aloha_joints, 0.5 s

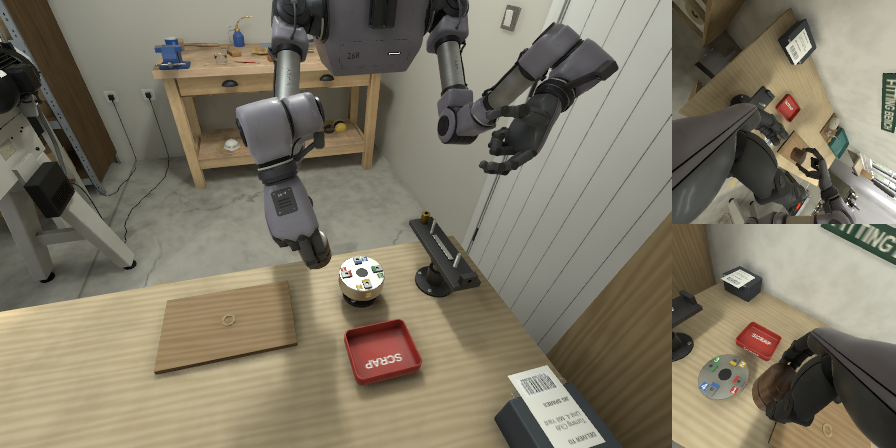R joints 36 13 96 24 -105 12, 590 -302 183, -18 23 -96, 98 0 -19, 50, tips 14 14 124, 23 78 125, 5 79 125, -12 43 55, -28 40 51. L joints 43 -8 103 49 -110 116, 591 19 350, 0 -100 0, -39 0 92, 68, tips 15 -5 124, 24 -88 125, 5 -88 126, -11 -40 66, -27 -38 59. Torso joints 657. Base. Camera 1016 -390 600, -73 22 -65, 28 96 2
[0.752, -0.142, 1.795, 0.863, -1.928, 2.028, 0.71, 0.015, -0.005, 0.124, 0.024, -0.088, 0.125, 0.005, -0.088, 0.126, -0.011, -0.040, 0.066, -0.027, -0.038, 0.059, 0.636, 0.225, 1.672, 0.418, -1.825, 0.213, 0.52, 0.014, 0.014, 0.124, 0.023, 0.078, 0.125, 0.005, 0.079, 0.125, -0.012, 0.043, 0.055, -0.028, 0.040, 0.051, 0.657, 0.000, 0.000, 0.000]

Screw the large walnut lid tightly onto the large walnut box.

[0.753, -0.142, 1.794, 0.863, -1.929, 2.028, 0.71, 0.015, -0.005, 0.124, 0.024, -0.088, 0.125, 0.005, -0.088, 0.126, -0.011, -0.040, 0.066, -0.027, -0.038, 0.059, 0.725, 0.229, 1.577, 1.014, -1.790, -0.091, 0.37, 0.018, 0.046, 0.116, 0.022, 0.061, 0.122, 0.005, 0.062, 0.120, -0.012, 0.043, 0.055, -0.027, 0.039, 0.052, 0.657, 0.000, 0.000, 0.000]
